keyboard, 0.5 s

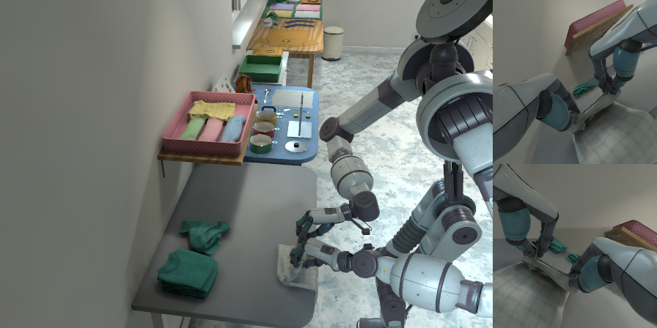R 194 1072 1116, -54 84 -3, -84 -54 1, 0, tips 23 51 154, 31 65 156, 7 61 154. L 173 1072 998, -46 85 27, 75 53 -38, 0, tips 17 -53 151, 27 -67 155, 5 -67 153. Base. Camera 1892, -1 56 83, 100 1 0

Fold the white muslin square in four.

R> d18 f15 s13 i1 e1 j2 L> d14 f16 s12 i1 e1 j2
